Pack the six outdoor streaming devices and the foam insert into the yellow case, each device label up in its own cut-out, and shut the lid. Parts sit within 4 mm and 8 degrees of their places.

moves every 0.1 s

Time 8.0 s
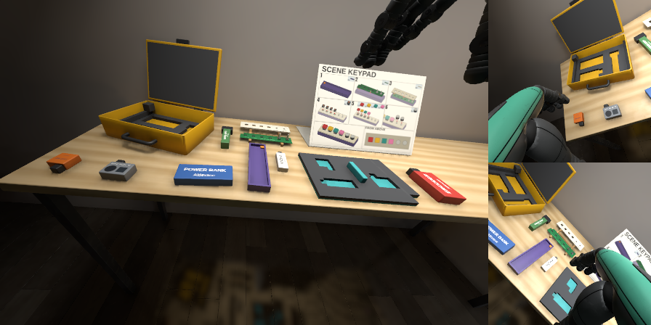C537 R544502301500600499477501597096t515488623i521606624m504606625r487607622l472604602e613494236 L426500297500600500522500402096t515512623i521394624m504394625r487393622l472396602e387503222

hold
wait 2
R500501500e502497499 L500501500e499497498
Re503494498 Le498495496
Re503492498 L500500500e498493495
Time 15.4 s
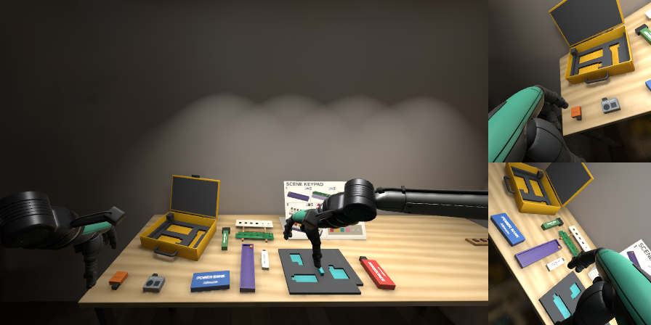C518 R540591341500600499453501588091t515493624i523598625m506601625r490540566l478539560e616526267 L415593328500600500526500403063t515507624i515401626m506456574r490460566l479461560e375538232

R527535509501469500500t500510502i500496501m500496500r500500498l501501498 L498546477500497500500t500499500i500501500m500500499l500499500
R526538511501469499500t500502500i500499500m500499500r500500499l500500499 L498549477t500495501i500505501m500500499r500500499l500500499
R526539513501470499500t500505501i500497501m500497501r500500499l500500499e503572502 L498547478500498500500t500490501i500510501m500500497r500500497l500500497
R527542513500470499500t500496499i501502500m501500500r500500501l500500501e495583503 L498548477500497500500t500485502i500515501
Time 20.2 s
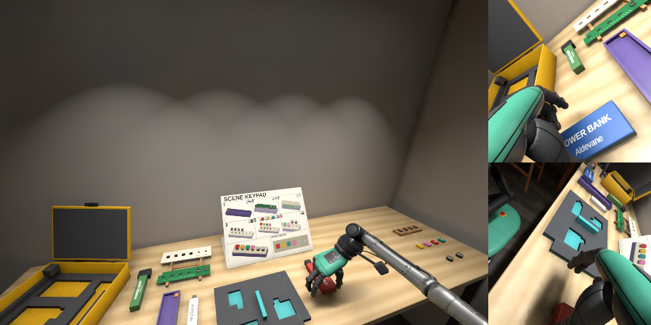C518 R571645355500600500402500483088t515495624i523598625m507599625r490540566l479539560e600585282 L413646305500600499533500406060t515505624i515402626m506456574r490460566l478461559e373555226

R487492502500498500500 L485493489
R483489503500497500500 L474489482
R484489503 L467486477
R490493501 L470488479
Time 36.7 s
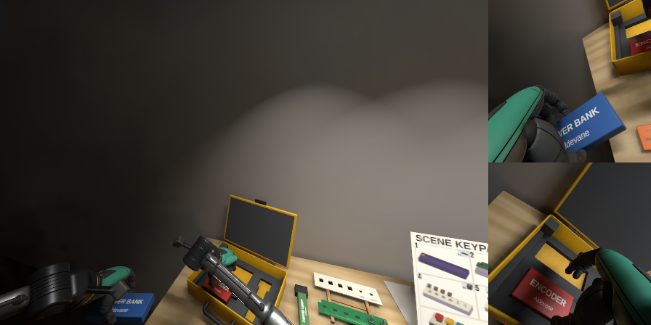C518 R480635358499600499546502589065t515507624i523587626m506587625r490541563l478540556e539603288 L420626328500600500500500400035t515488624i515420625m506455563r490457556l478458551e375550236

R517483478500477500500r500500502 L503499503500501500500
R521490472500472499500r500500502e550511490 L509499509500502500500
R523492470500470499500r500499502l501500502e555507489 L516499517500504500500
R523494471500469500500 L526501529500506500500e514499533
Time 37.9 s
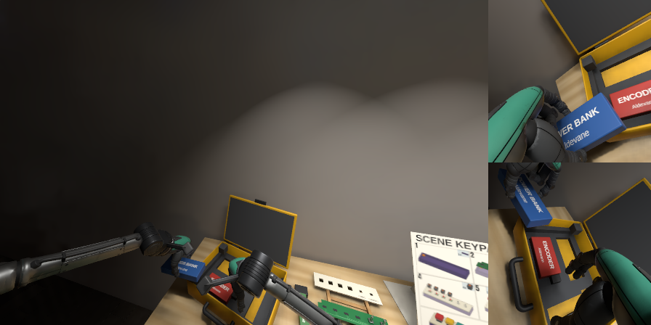C518 R496627338500600500475500597065t515507624i523587626m506587625r490540566l478540559e575606279 L449630362500600499474499403035t514488624i515420625m506455563r490457556l478458551e400554271

hold
hold
L500499499
B500500499
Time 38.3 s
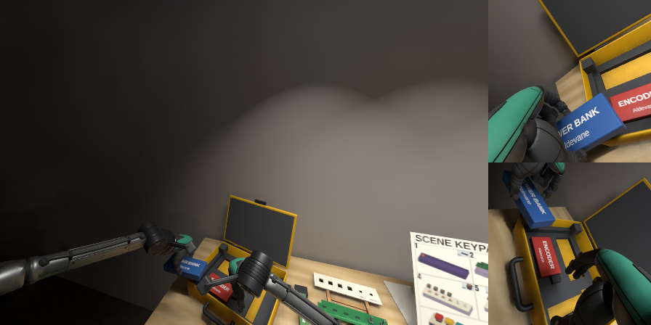C518 R496627338500600500475500597065t515507624i523587626m506587625r490540566l478540559e575606279 L450630363500600500474500403035t514488624i515420625m506455563r490457556l478458551e401554272

B500499490
B501498473
B501496456
B501495445
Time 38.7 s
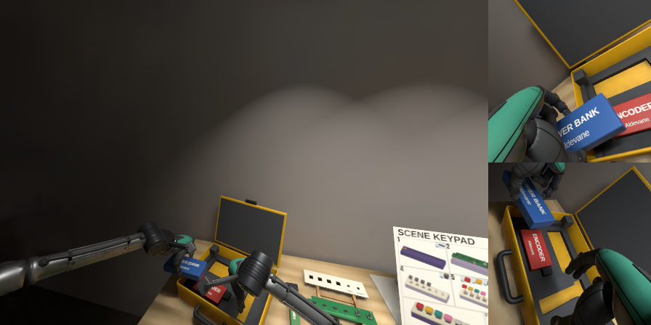C517 R496627338500600500475500597065t515507624i523587626m506587625r490540566l478540559e576606279 L450630363500600500474500403035t514488624i515420625m506455563r490457556l478458551e401554272

B500494440
B501494442
B501495452
B500497467
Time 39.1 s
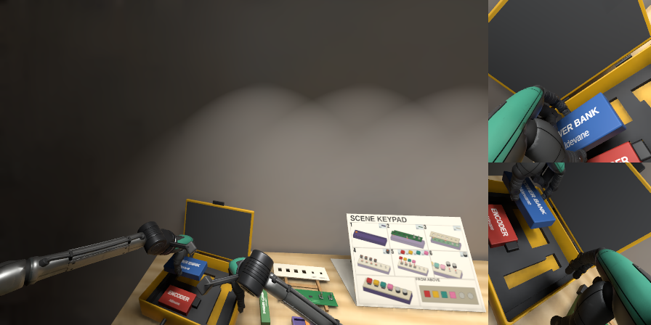C518 R495627338500600500475500597065t515507624i523587626m506587625r490540566l478540559e575606279 L450630363500600500474500403035t514488624i515420625m506455563r490457556l478458551e400554271

Lt502486499
L498498498500500499500
hold
hold
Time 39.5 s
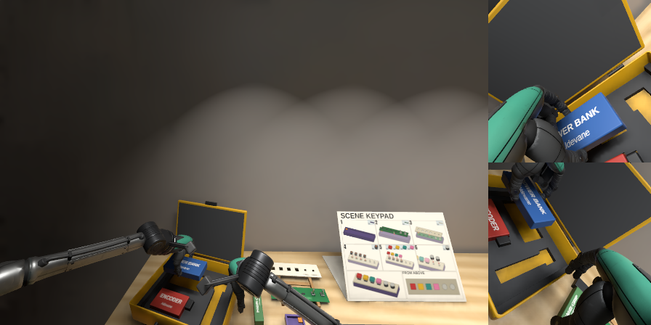C517 R496627338500600500475500597065t515507624i523587626m506587625r490540566l478540559e576606279 L450630363500600500474500403035t515488624i515420625m506455563r490457556l478458551e401554271

hold
hold
hold
hold
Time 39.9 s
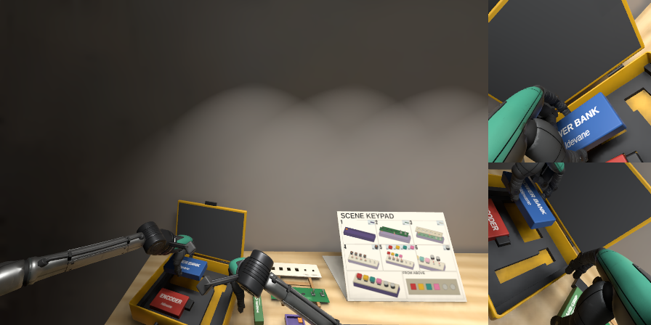C518 R496627338500600500475500597065t515507624i523587626m506587625r490540566l478540559e575606279 L450630363500600500474500403035t515488625i515420625m506455563r490457556l478458551e400554271

L499501503
L499505506500501500500
L499512509500502499500
L499518510
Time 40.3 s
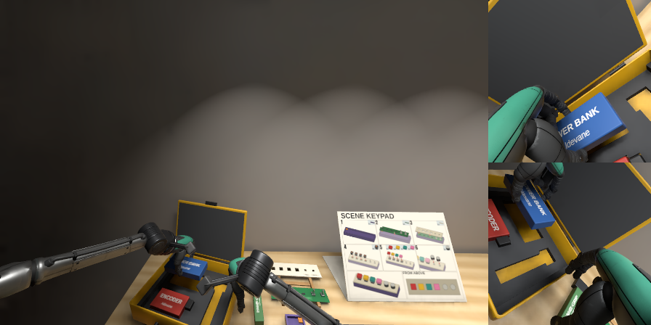C518 R496627338500600500475500597065t515507624i523587626m506587625r490540566l478540559e575606279 L449633365501600500473500404035t515488625i515420625m506455563r490457556l478458551e402556273

L499523507501501498500
L499524503502501498500t499486498
L499521501503500497500
L499515501504500496500
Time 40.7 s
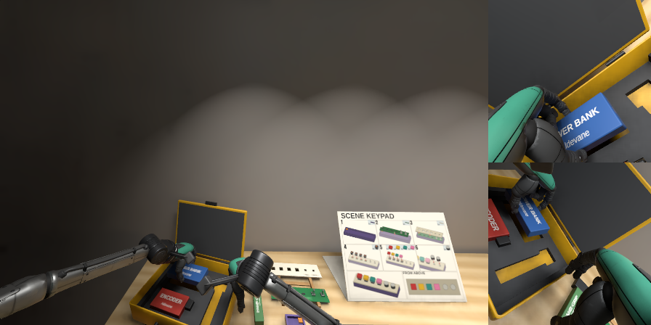C518 R496627338500600500475500597065t515507624i523587626m506587625r490540566l478540559e575606279 L449643367504600502472503404035t514488624i515420625m506455563r490457556l478458551e405563273

L498510501503500496500
L498506500502500497500
hold
L500499500501500500500
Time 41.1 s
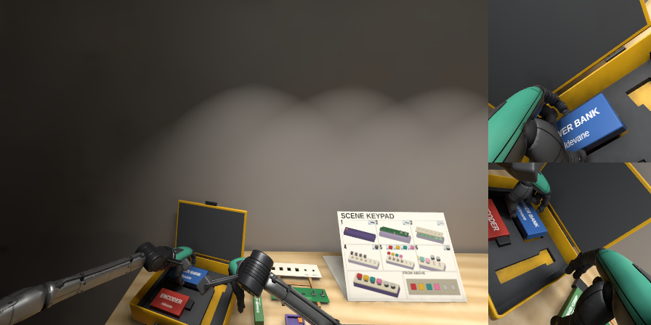C518 R496627338500600500475500597065t515507624i523587626m506587625r490540566l478540559e575606279 L449647368508600505472507404035t514488624i515420625m506455563r490457556l478458551e405566272

Lt502486499
hold
hold
hold
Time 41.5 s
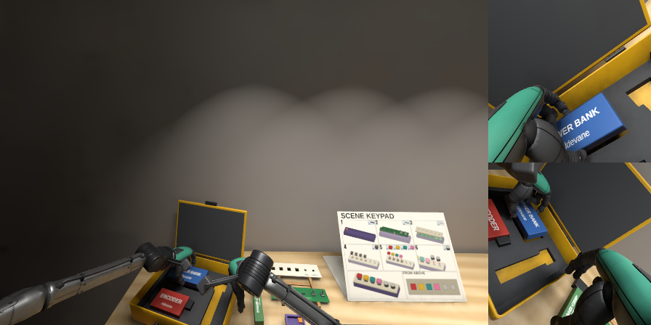C518 R496627338500600500475500597065t515507624i523587626m506587625r490540566l478540559e575606279 L449647368508600505472507404035t515488624i515420625m506455563r490457556l478458551e405566272

L500498499
L501498499
hold
hold
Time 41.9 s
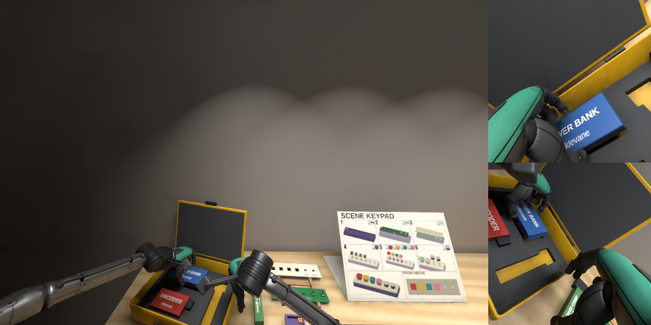C518 R496627338500600500475500597065t515507624i523587626m506587625r490540566l478540559e575606279 L449647368508600505472507404035t515488625i515420625m506455563r490457556l478458551e405566272

L500499500500499500500
L499500500500498500500
L499501500500498500500
L499502500500498500500e502498502
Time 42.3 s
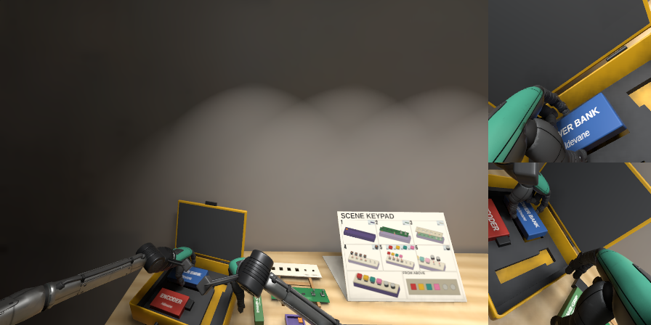C518 R496627338500600500475500597065t515507624i523587626m506587625r490540566l478540559e575606279 L448647368508600505474507404035t515488625i515420625m506455563r490457556l478458551e405566272

L499501500
L499500500
L499500499
L499500499500500501500
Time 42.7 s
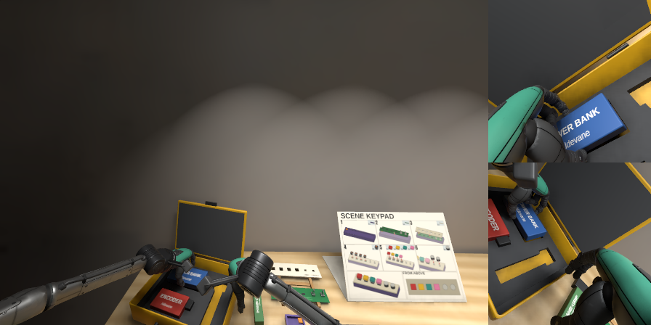C518 R496627338500600500475500597065t515507624i523587626m506587625r490540566l478540559e575606279 L448649368508600505475507403035t515488625i515420625m506455563r490457556l478458551e406566273

L499501499499500502500
L500502500497500503500
L501503501497500503500
L502503501497500503500
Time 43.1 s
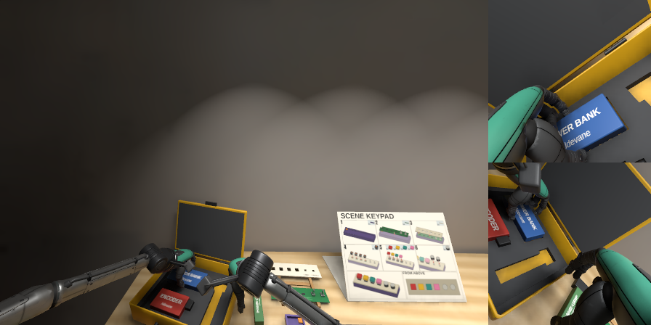C518 R496627338500600500475500597065t515507624i523587626m506587625r490540566l478540559e575606279 L448650368504600502474503403035t515488625i515420625m506455563r490457556l478458551e408566274

L502503500498500503500
L501502500499500502500
hold
hold
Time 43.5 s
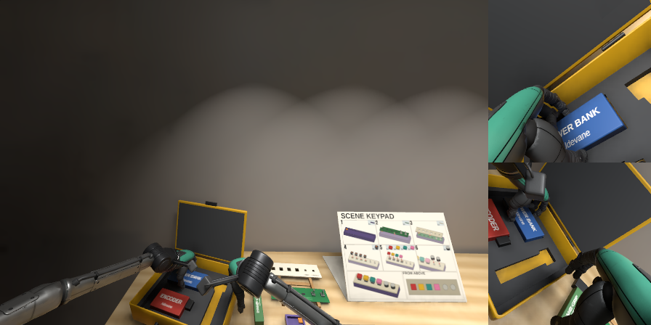C518 R496627338500600500475500597065t515507624i523587626m506587625r490540566l478540559e575606279 L448651368502600500474501403035t515488625i515420625m506455563r490457556l478458551e410567275

hold
R503500501500496500500t500506500i500496500m500494500 L501500500t500493500i501507500
R506501503500490500500t500511500i500491500m500489500 Lt500499500i501500500
R510502506500483500500i500490500m500489500 Lt500501500i500499500
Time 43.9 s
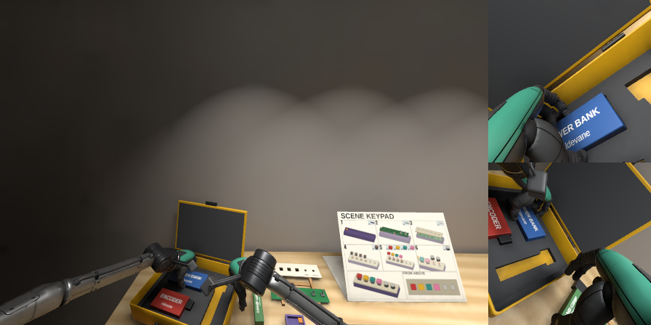C517 R497627338500600500469500595055t515512624i523582626m506582626r490540566l478540559e578605279 L448652368502600500474501403036t515489625i515420626m506455563r490457556l478458551e410567275

R514504508500477500500t500504500i500499500m500499500 Lt500502500i500498500
R518505509500473500500t500499500i500498500m500498500 L500498500t500502500i499498500
R520507508500471500500t500499500 L500493500t501503500i500498500
R522511505500470501500t500505499i500494499m500495499r500500499l501500499 L500483500t500504500i500496500m500501504r500501504l500501503
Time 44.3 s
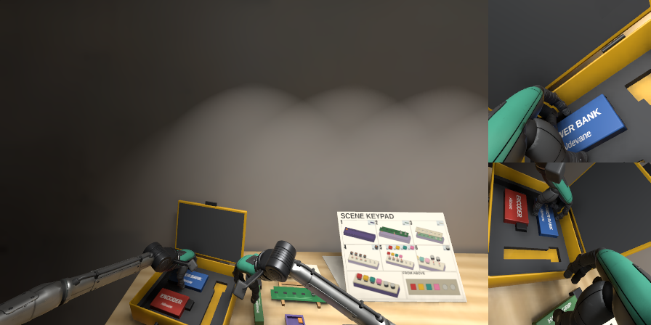C517 R503630342501600500436501577046t515515624i523578626m506577626r490540566l478540559e589599279 L448650368502600500474501403040t515491625i515417625m506455563r490457556l478458551e409566275

R523514503500470501500t500502500i500498500m500499500r500500501l500499500 L500475499t500502500m500502507
R521515504500470500500t500503500i500498500m500498500r500500501 L499468499m500502507r500502507l501502506
R516514508499470500500t500500501i500501500m500501500l500500501 L499466499m500500506l501501503e491480500
R508512514499470500500 L499471500m500500505r500499503
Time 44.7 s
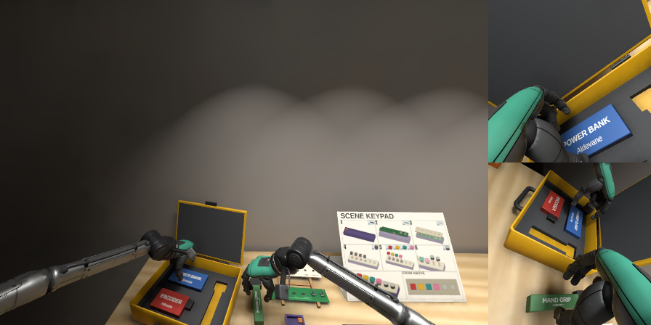C517 R512636344501600500409500541040t515519624i523575626m506574625r490540566l478539559e596592280 L448638368501600501474501403043t515493625i515414626m506457571r490459563l479460556e405560274

R501511518500471500500 L500481500r500500502l500500502
R498514518500474500500 L500491500m500500502r500500502
R498516515500479500500t500500499 Lr500501502
R499515509500487500500 Ll500500502
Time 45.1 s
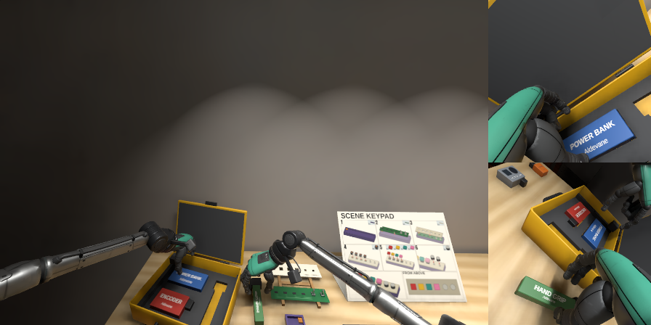C518 R512642351500600500400500505042t515519625i523575625m506575625r490540567l479539560e587593287 L448633368502600500474501403043t515493625i515414626m506457574r490459565l478460558e404557273

R500513504500493500500 Lr500501501
R500508501
hold
hold
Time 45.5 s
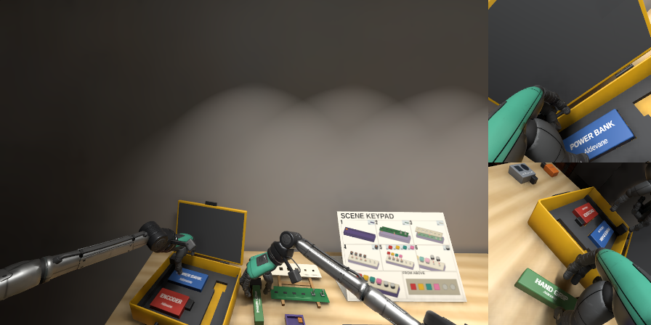C517 R511645352500600500400500498042t515519624i523575625m506575625r490540567l479539560e584594288 L448633368502600500474501403043t515493625i515414626m506457574r490460566l478460560e404557274

hold
R501505500t500502500i500497500m500498500
R501511501501500500500t500504500i500495500m500495500
R500515501i500495500
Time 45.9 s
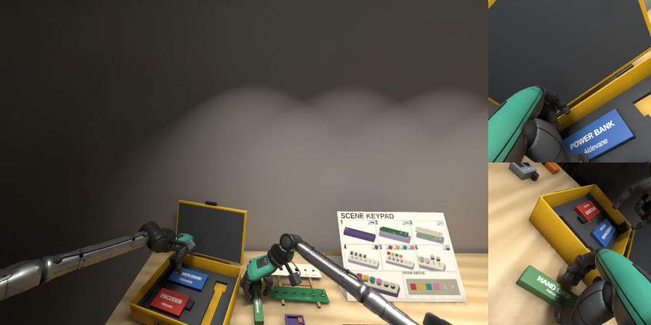C517 R512648352500600500400500498036t515521624i523572625m506572625r490540567l479539560e583594288 L448633368502600500474501403043t515493625i515414626m506457574r490460566l478460560e404557274

R500514501t500504500i500495500m500495500
R501510501i500495500m500495500
R500504500t500503500i500495500m500495500
Rt500503500i500495500m500495500
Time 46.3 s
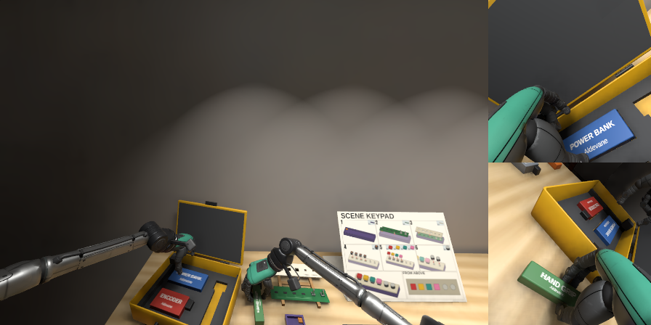C518 R512652353500600500400500498027t515524624i523566626m506566625r490540567l479539560e582596288 L448633368502600500474501403043t515493625i515414626m506457574r490460566l478460560e404557274

Rt500503500i500495500m500495500
Rt500501500i500499500m500499500
R501500500t500506499i500498499m500499499r500500498l500500499
Rt501512497i499496498m500497498r500500497l501500497
Rt501513497i499494498m500495498r500500497
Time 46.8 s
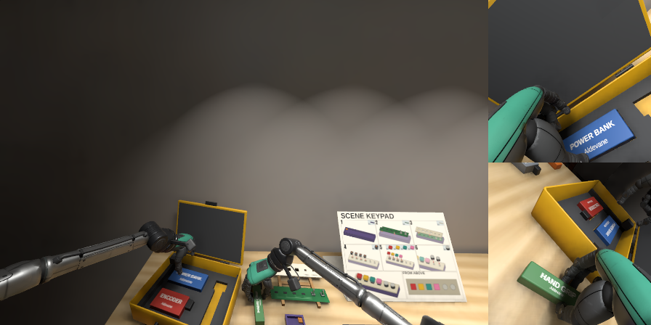C518 R512652353500600500400500498024t515526624i524565625m506565625r490540565l479539558e582596288 L448633368502600500474501403043t515493625i515414626m506457574r490460566l478460560e404557274

R500499500i499493498m500493498r500500497l501501497 L499499499500499500500t500504500i500496500
R500496500r500500497 L497497493500496501500i500495500
R500491500r500500497l500500498 L494495485500491501500t500504500
R499480500m500494498r500500497l500500498 L490491472500484500500
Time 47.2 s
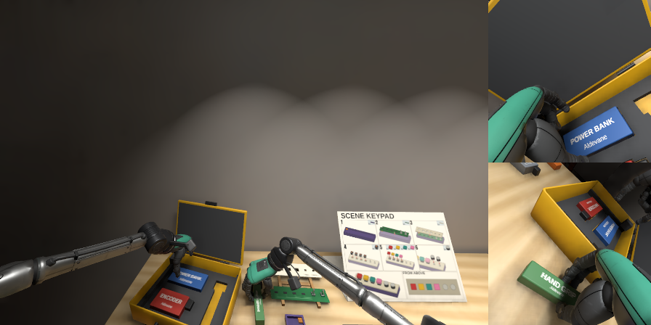C518 R512651353500600500400500499023t516526624i524564625m506564625r490540561l479540555e583595287 L447632365501600500481500402049t515497625i515409626m506457574r490460566l478460560e401555272

R499471499 L485489462500478500500
R499463499500501500500t501512497r500501497l500501498 L480488456501474501500
R497459498500502500500 L477490453500472501500
R491461494500505500500 L475495453500472501500
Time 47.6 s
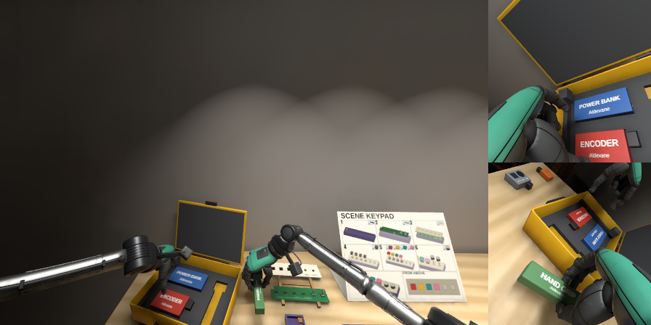C517 R511636352500600501400500500023t516526624i524564625m507564625r490541558l478541553e586592289 L440627347501600501516501401050t515498625i515409626m506457574r490460566l478460560e389552261

R482467490500507500500r500501498l500501498 L474501454499471500500e482500477
R470478489500507500500 L476509454499471500500e487502482
R461487492499505500500 L477515454499471501500e491506486
R454497497499504500500r499501499 L480520456499471501500e493510488
